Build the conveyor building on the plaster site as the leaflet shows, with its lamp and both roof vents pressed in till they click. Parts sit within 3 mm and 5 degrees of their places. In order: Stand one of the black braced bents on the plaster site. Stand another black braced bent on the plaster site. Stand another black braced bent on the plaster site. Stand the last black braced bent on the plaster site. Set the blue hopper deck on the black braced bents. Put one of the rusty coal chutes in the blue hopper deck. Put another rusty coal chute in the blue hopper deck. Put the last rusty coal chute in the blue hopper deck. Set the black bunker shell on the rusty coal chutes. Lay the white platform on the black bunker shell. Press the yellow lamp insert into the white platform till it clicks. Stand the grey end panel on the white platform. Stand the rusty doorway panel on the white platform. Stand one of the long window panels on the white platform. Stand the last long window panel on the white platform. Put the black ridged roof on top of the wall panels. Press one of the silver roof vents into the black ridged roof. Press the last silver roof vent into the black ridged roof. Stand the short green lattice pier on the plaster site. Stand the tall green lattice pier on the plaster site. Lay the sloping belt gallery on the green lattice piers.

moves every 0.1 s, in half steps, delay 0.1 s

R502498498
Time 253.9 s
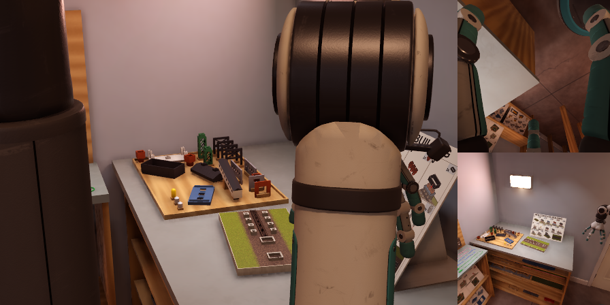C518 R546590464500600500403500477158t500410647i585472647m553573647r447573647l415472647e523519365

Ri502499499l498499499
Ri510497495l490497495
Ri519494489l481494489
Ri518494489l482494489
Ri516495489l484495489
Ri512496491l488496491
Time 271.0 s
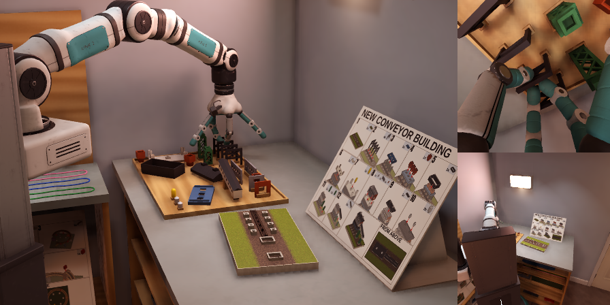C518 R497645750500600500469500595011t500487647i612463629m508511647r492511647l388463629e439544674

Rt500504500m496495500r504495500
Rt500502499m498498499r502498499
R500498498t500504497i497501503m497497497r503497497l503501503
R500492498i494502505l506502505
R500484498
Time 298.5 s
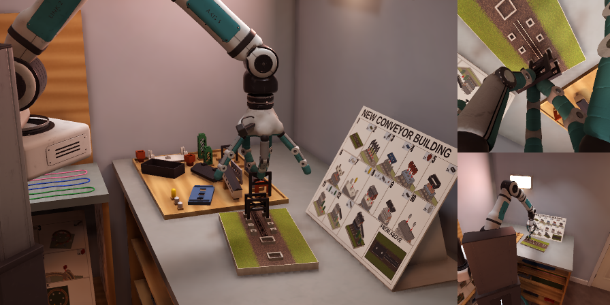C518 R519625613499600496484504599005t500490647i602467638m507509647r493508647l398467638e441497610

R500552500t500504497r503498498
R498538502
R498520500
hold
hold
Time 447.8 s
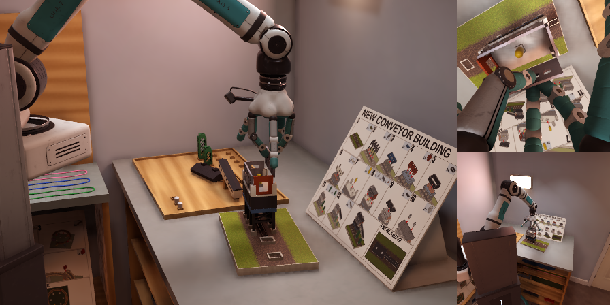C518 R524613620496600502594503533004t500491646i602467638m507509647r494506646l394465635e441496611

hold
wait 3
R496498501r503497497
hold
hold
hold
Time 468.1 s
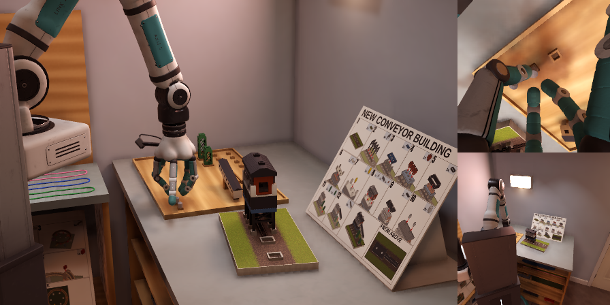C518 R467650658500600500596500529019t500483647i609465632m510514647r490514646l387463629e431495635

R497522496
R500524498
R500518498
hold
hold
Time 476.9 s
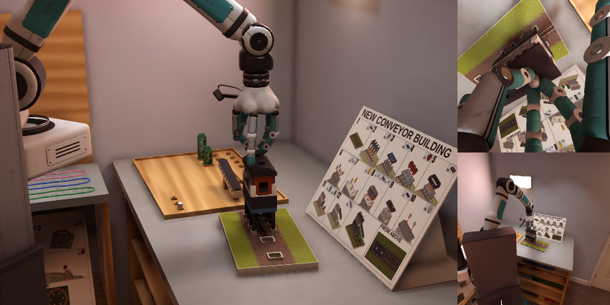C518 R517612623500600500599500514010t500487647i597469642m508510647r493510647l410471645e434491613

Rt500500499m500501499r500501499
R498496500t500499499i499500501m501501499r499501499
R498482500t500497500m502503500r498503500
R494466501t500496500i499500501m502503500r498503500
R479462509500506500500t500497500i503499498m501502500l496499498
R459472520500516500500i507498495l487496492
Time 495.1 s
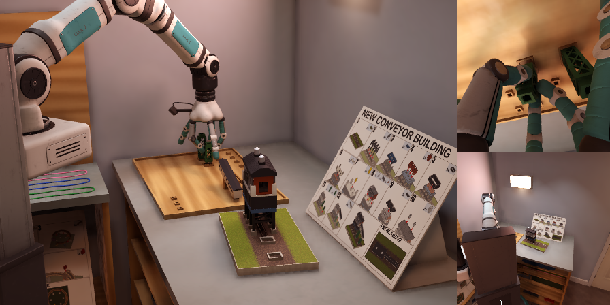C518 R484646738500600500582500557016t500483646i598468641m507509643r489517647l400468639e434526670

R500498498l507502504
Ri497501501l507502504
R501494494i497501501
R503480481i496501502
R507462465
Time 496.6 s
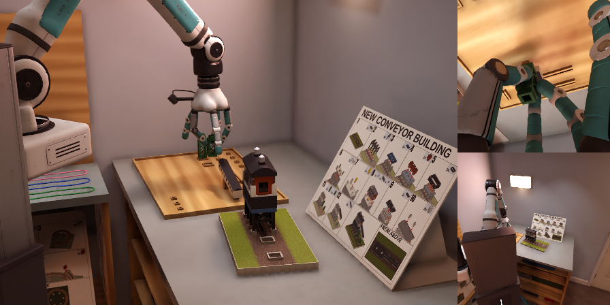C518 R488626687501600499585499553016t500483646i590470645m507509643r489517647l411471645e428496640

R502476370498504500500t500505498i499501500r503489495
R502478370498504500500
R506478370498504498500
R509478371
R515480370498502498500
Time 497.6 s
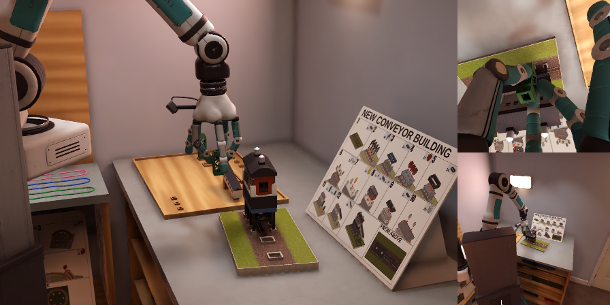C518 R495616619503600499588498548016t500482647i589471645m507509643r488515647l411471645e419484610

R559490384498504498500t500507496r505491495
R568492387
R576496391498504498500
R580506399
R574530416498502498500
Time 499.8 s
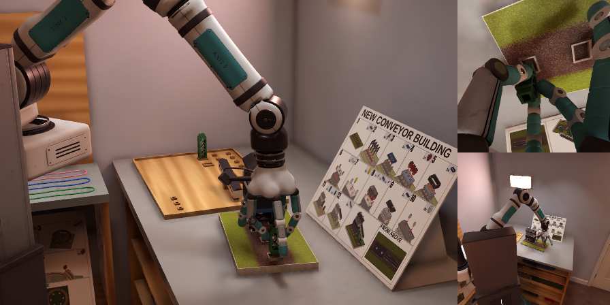C518 R524643574504600497590498544016t500483646i589471645m507509643r489516647l411471645e451507592

hold
R498504500500498502500
R498508500
R498510500500498502500
R498508500
R498510500
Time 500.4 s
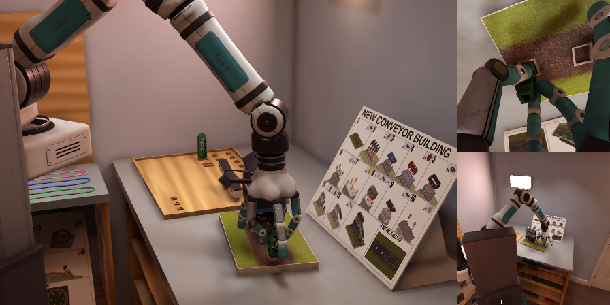C518 R523645574503600497589499545016t500483646i589471645m507509643r489516647l411471645e453509592

R498510500
R498506500
hold
hold
Rt500504498r503492496
Rt500501500r501497499
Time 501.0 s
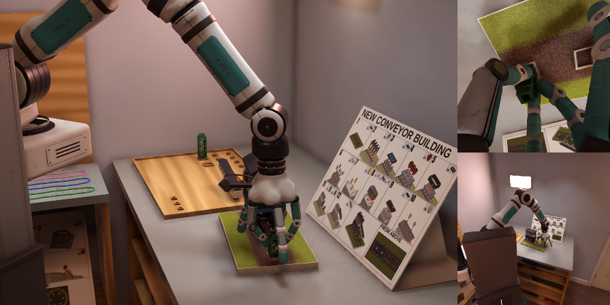C518 R523647575503600497589499545016t500483646i589471645m507509643r489516647l411471645e454510592

Rt500499500r500501500
Rm501501500
Rt500499499r499501499
R498496500m501502500
R498480500t500497500m502503501r498502500
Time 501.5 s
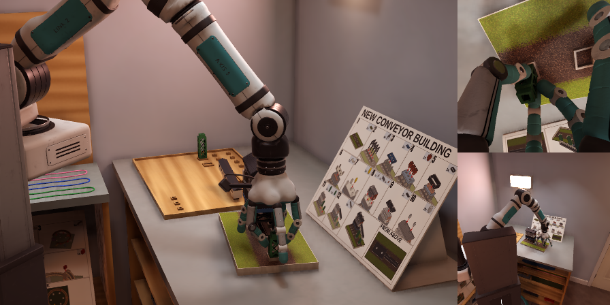C518 R523647575503600497589499545019t500481646i589471645m507510643r488518647l411471645e453510592

R498460500t500493500i508497496m506508501r496505500l492498496
R494440503t500490500i513496492m508512502r494507500l487496492
R485428508500498500500t500489501i513496492m510514503r493508500l487496492
R459422520500492500500t500488500i513496491m510514502r493509500l487496491
R430422535500488502500t500489500i509497494m509512501r493509500l489496492
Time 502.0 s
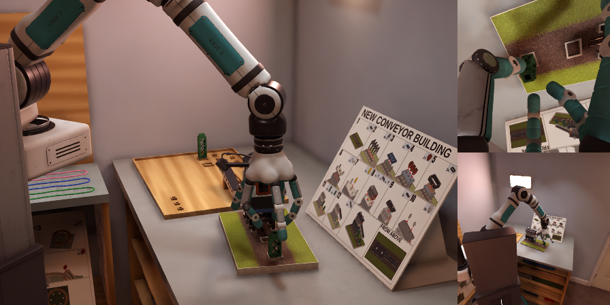C518 R521634576503600497589499546043t500469646i601468638m516522645r482525646l399467638e448503593

R407432553500484502500i507498495m506508501l491497493
R397446564502480502500i505498496l494498495
R394460575502478502500i505498496
R399468582503476504500
R405476593503474504500
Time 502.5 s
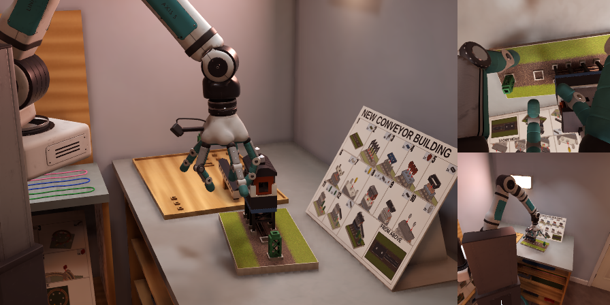C518 R494618594503600498578499562064t500460646i612463630m523532647r476533646l388463630e420484603

R412482600503472504500
R424486609502470502500
R435490615502470502500
R448494623503470504500
R461498627503470504500
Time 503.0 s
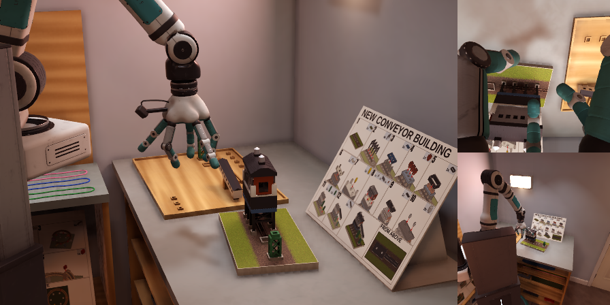C518 R476615620502600500561499579064t500460646i613463629m523532647r476533646l388463630e405480609

R474502631504470501500
R484506634504468501500
R495508636504468501500
R502510635504470501500
R508510634506472501500
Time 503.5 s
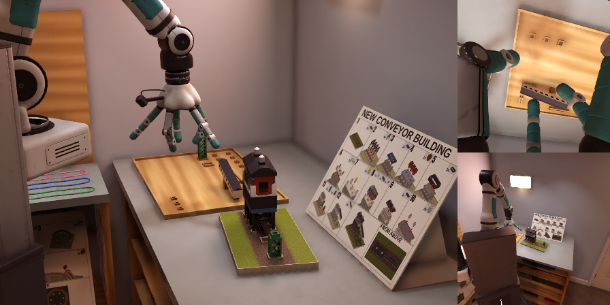C518 R471616655501600501537499593064t500460646i613463629m523532647r476533646l388463630e407481617

R512512634506470501500
R517514635504470501500
R519516635504472501500
R520518632504472501500
R522520630506472499500
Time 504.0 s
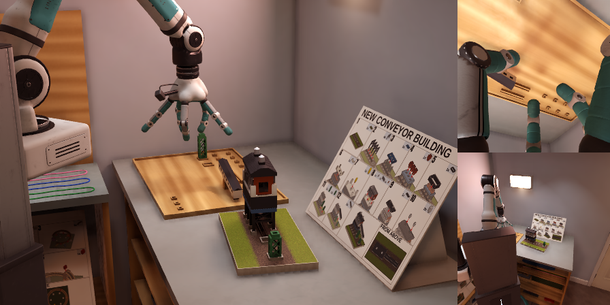C518 R475619690499600503512497599064t500460646i613463629m523532647r476533646l388463630e418488634

R522522630506472499500
R522522632504472499500
R518526631504472499500
R513528627506472499500
R510530616506474499500
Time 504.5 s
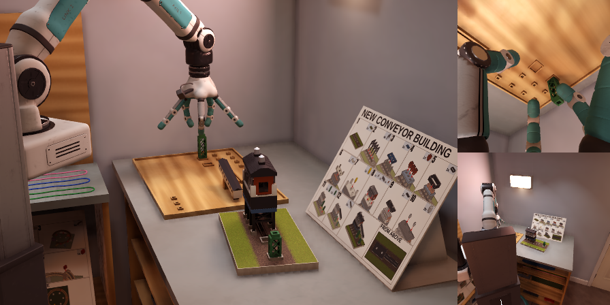C518 R480626725498600505486495599064t500460646i613463629m523532647r476533646l388463630e427504654

R507530600504478497500
R505536570504484497500
R500536542504490499500
R500524516
hold
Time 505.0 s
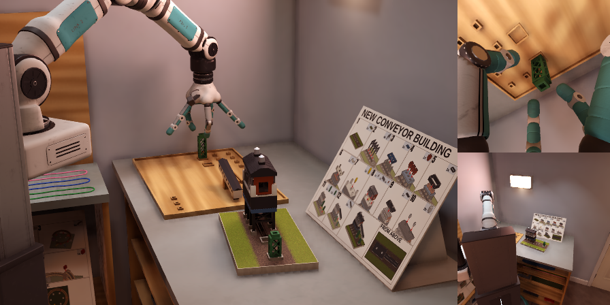C518 R481635745497600507471493595064t500460646i613463629m523532647r476533646l388463630e431521668

R500500498
R500498498
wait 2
R501498496
R503498495
hold
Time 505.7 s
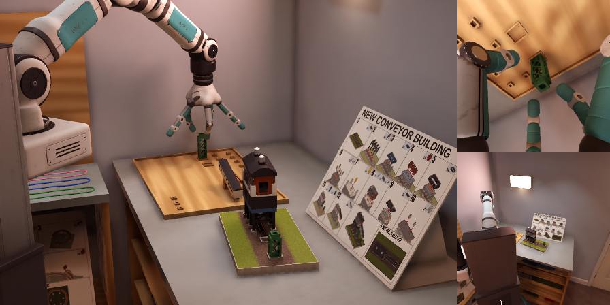C518 R481635746497600507471492595064t500460646i613463629m523532647r476533646l388463630e431521669

hold
R499498496
hold
R500504498
R500514498
R500524498502502498500
R500524498
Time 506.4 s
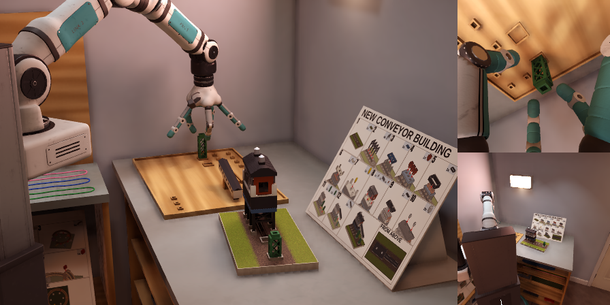C518 R481637745497600507471492595064t500460646i613463629m523532647r476533646l388463630e432522669

R499520496
R499516496
R500512498
hold
hold
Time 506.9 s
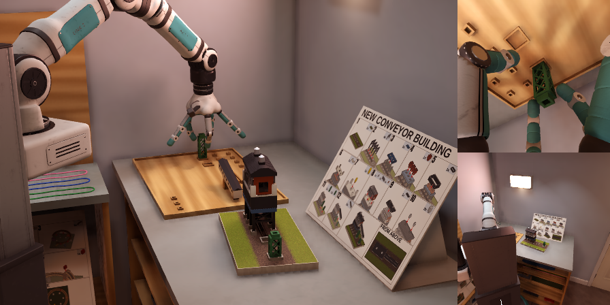C518 R481642745498600508472492596064t500460646i613463629m523532647r476533646l388463630e432524670

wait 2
Rt500501500m499498500r501499500
Rt500504500m497496500r503496500
Rt500508500r505494500
Rt500509500m497496500r506492500
Rt500504500m497496500r503496500
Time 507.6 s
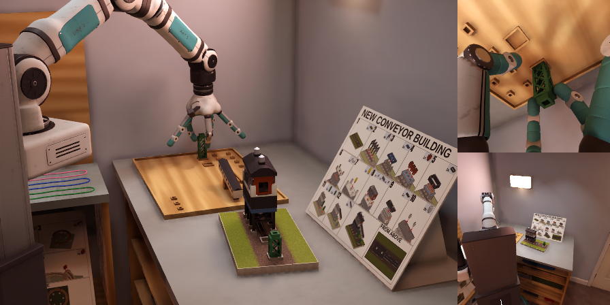C518 R481642745499600508472492596055t500465646i613463629m521529647r479529646l388463630e432525670

Rt500503500m497496500r503496500
Rm499498499r501499499
Rt500505499i497501503m497497499r503497499l503501502
Ri495502505l505502505
Rt500504499i493502506m497497499r503497499l506502505
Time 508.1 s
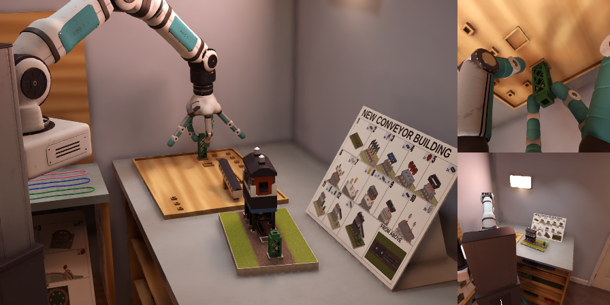C518 R481642745499600508472492596044t500472646i611464631m519525646r482524646l390464631e432525670

Ri494502505m497497499r503497499l504501504
Rt500497501i504499496m499500500r501501500l495498495
Rm498501501r501502501l493498494
hold
Rl496499496
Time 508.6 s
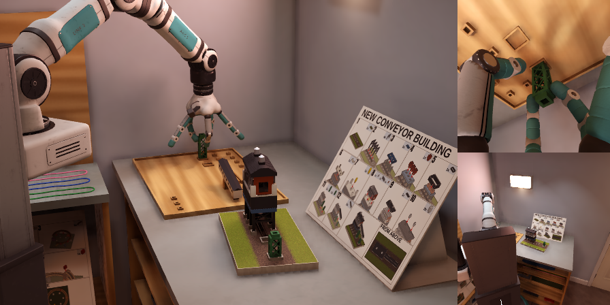C518 R481642745499600508472492596044t500471646i611464631m519524647r482524647l391464632e432525670

Rr502501500l498499498
Rm497499499
hold
Rr503500500
Rm497499499
hold
R500492498r503500499
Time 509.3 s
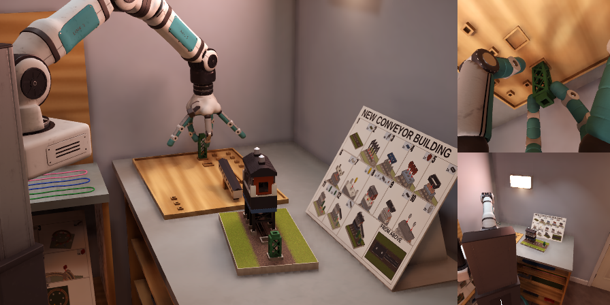C518 R481642745499600508472492596045t500471646i612464629m518524647r482525647l387463629e432525670

R500486498m497499499
R500480498r503499499
R499480496r504499499
R502486498m496499499
hold
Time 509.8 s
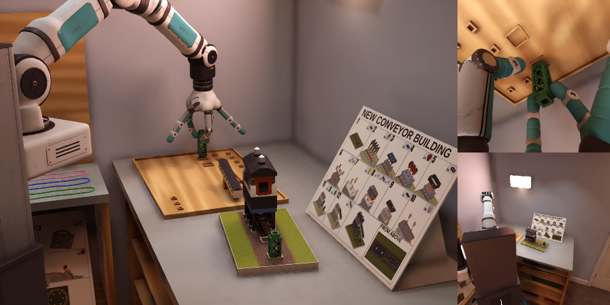C518 R481639745499600508472492596044t500471646i612464629m518524647r482524647l387463629e432523669

hold
Rm496498499
R499494494
R499480480r504499498
R500466460
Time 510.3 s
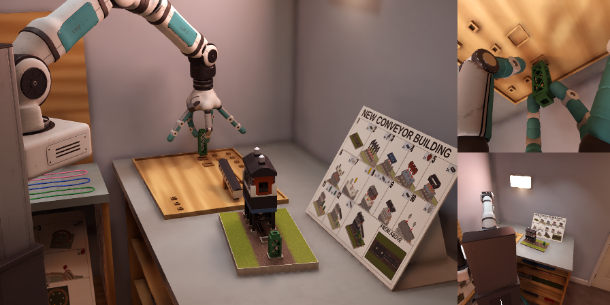C518 R481637744499600508472492596044t500471646i612464629m518524647r482524647l387463629e431521668

R498458434500502500500m496499498r505499498
R496460410
R491462390498502500500
R487464377498504500500
R483468373m495500499r505500499
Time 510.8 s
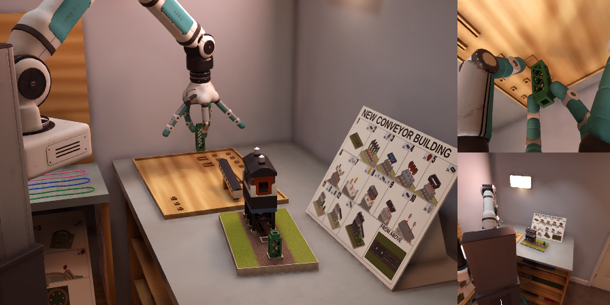C518 R480628723499600508473492596043t500470646i612464629m518523646r482524646l387463629e429507657

R480472371498504502500
R478474372r505500499
R478476372498502500500r505500500
R480478370498502500500
R480478370498504500500
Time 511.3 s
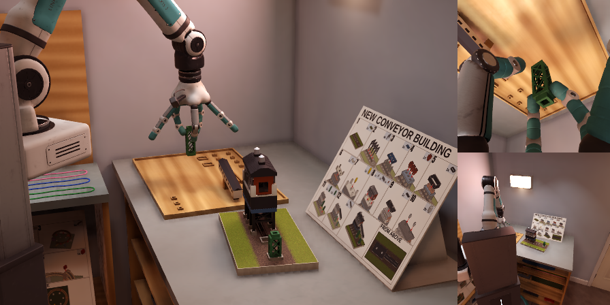C518 R475621689499600508476492597044t500470646i612464629m518524646r482524647l387463629e420490637

R484480369498504500500
R486482369498504500500m495500500r505499499
R490482370
R496484369498504500500
R506486368m494499499
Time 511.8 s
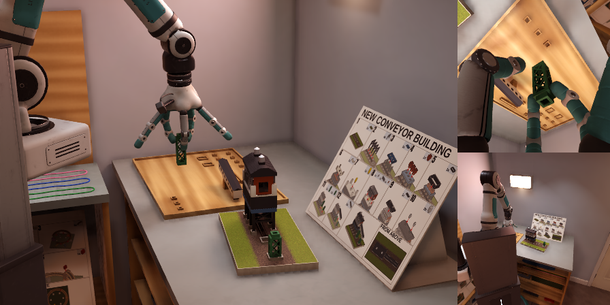C518 R471617655499600508479492597044t500470646i612464629m518525647r482524647l387463629e409482619

R514486368496504501500
R527488372r505499498
R538490375496504501500m494498498
R552492379
R563494383498504500500
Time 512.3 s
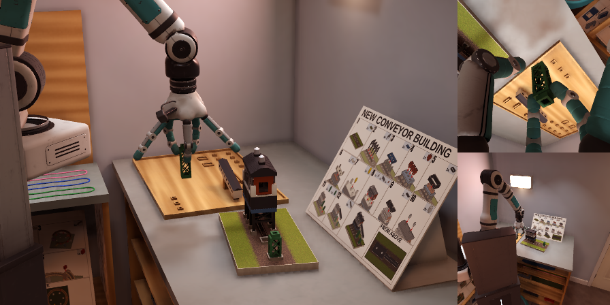C518 R477614621499600507482493598044t500470646i612464629m518524647r482524647l387463629e405480609

R578498391m494498498
R590500399498504500500r506499499
R600504410
R607510419496502501500
R613516430496502501500r506499498
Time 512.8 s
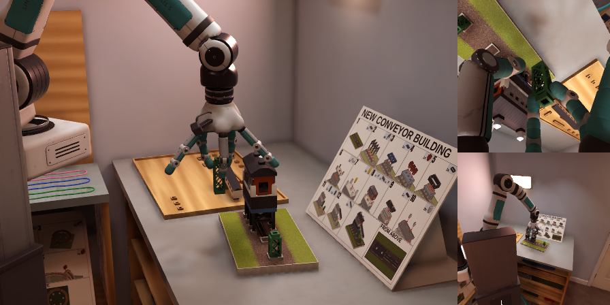C518 R499614595499600507485492599044t500470646i612464629m517524647r482524647l387463629e420485602

R610524441498504498500
R591542460m494498497
R566560480
R536566499
R512562510
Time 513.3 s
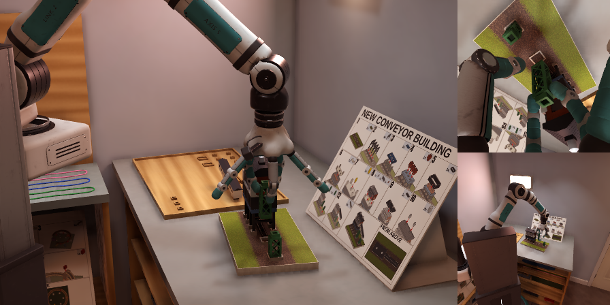C518 R522625583498600506487493599043t500470646i612464629m517523646r482524646l387463629e442498595

R498550512m494499499
R496538511m494500499
R497520507
R498506502r507499499
hold
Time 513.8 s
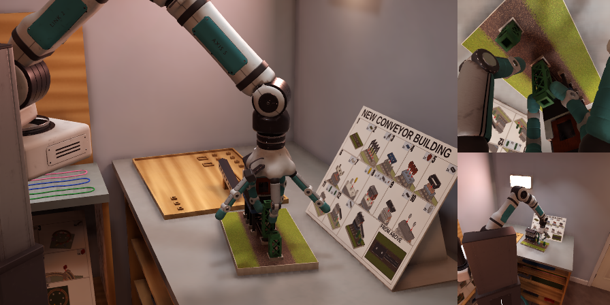C518 R522635585499600506487494599043t500470646i612464629m517524646r482524646l387463629e449504595

hold
hold
hold
R496498503
Rr507499498
Rm494500499
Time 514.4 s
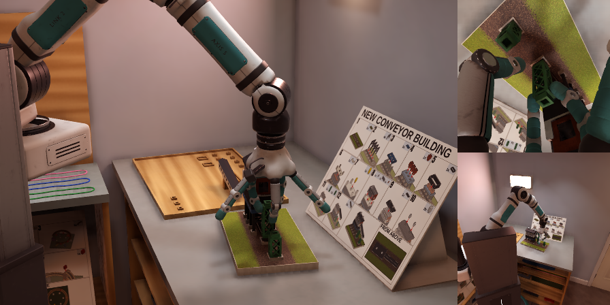C518 R522635585499600506487494599043t500470646i612464629m518524646r482524647l387463629e449504595

hold
hold
hold
R496500503r506500498
R497504505500498500500m493499499
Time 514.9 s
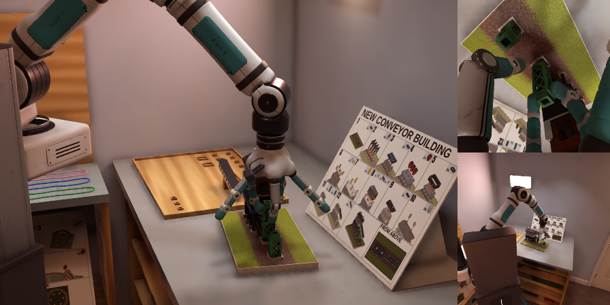C518 R522635586499600506487494599043t500470646i612464629m518524647r483524647l387463629e449504595

R499506504
R498506502498498498500
R498504502498498498500
R498506502
R498510500m493498498
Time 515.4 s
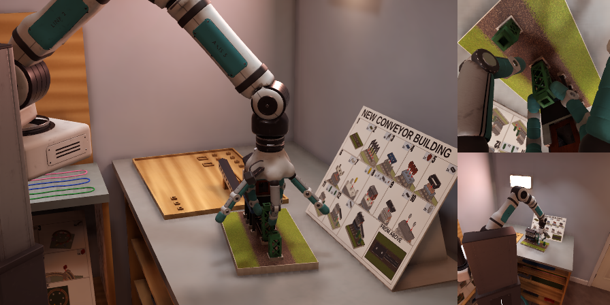C518 R522637587500600505485495599044t500470646i612464629m518524647r482524646l387463629e449505596

R498512498
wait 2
Rm493499498
hold
Rt500498501m495501498r506502499
R498500500t500494500m497504498r503505499
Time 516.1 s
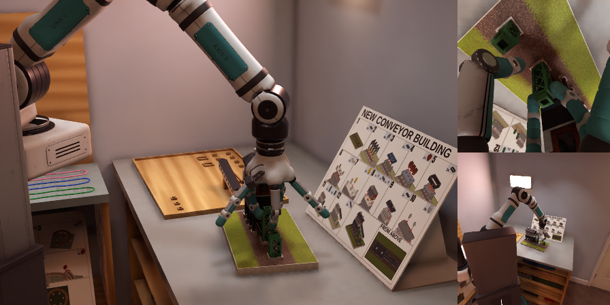C518 R522639586500600505485495599043t500470646i612464629m517524647r482524646l387463629e450506596

R498500498t500491500m500508498r500509499
R497500496t500491500m502509498r498510499
Rm503508499r498509499
R498498498m503506500r497507500
R498498498m504502501r497502501
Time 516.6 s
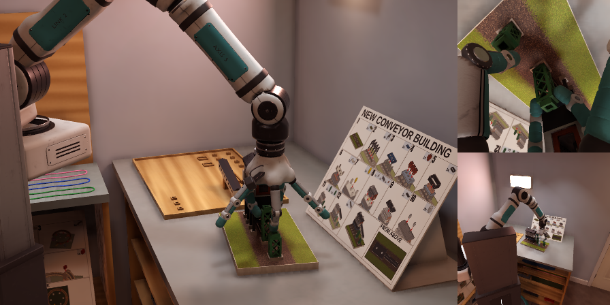C518 R522640586500600505485495599062t500460647i612464629m519533645r481533645l387463629e451506595

Rm503498502r497498501
Rr497496501
hold
hold
hold
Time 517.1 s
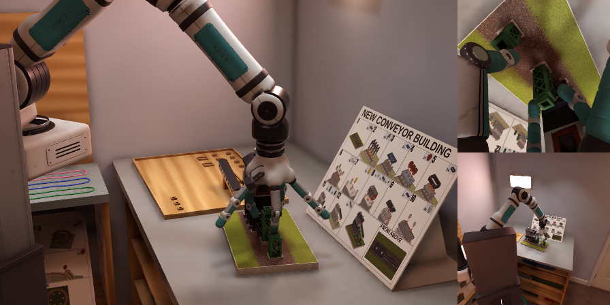C518 R522640585500600505485495599065t500460647i612464629m523533647r476533646l387463629e450506595

hold
hold
hold
hold
hold
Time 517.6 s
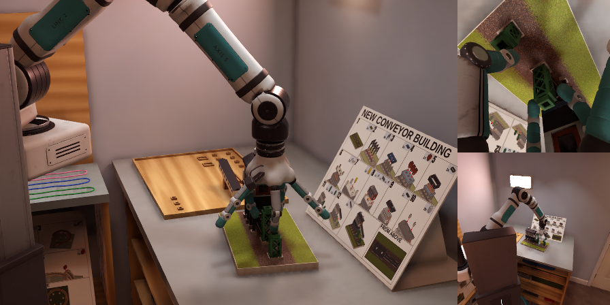C518 R522640586500600505485495599065t500460647i612464629m523533647r476533646l387463629e451506595

R498496498
R498488498
R497478496
R497470496
R499468496
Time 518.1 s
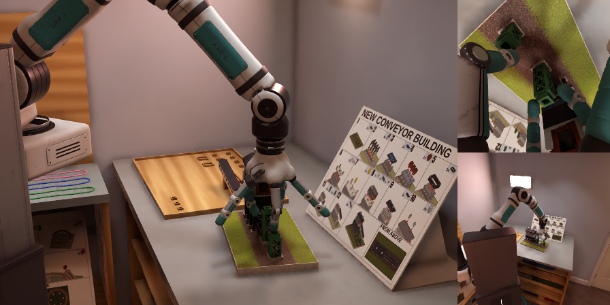C518 R522638585500600505485495599065t500460647i612464629m523533647r476533646l387463629e449505595

R500480498
R498492498
hold
hold
R496470501500506500500t500502500m499498500r501499500
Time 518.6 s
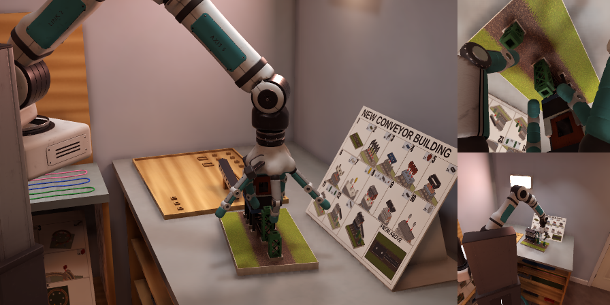C518 R522634584500600505485495599065t500460647i612464629m523533647r476533646l387463629e448503595

R494442499500514500500t500506500m497495500r503496500
R487426506502528502500t500509500m495493500r505493500
R480430515503542504500t500511500m494491500r506492500
R479440523503552506500t500506500m497496500r506492500
R476452528503556506500t500506500m497495500r503496500
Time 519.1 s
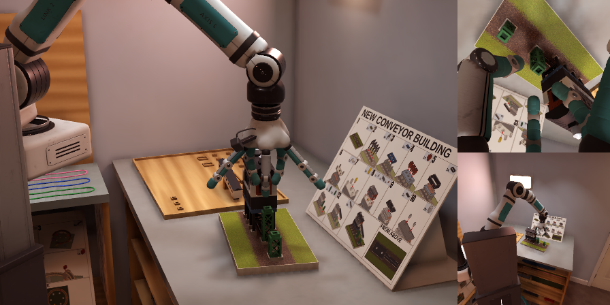C518 R519619586500600506510494599047t500470647i612464629m518525647r481526647l387463629e440496597

R476462530503558506500m497496500r503496500
R476470530503558506500t500506498i499500501m496495498r502497498l501500501
R479476532503558508500t500501500i501500500m499499500r501499500l500500499
R479480532503558508500m500499500
R481484533501558508500m501501501r500500501
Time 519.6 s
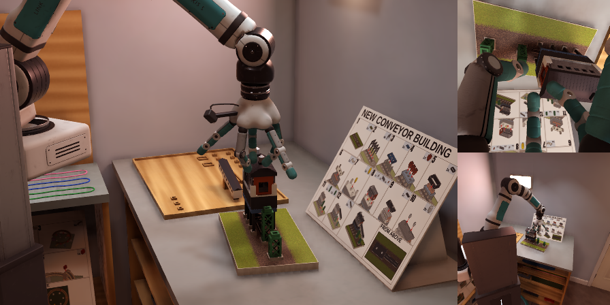C518 R514610595498600509560494580035t500475646i613464629m515521646r484521646l389463630e432491600

R481486533501558508500l496499497
R481488535501558508500i501499499l496499496
R481490535503558508500
R483492533503558508500l499500499
R483494533501558508500
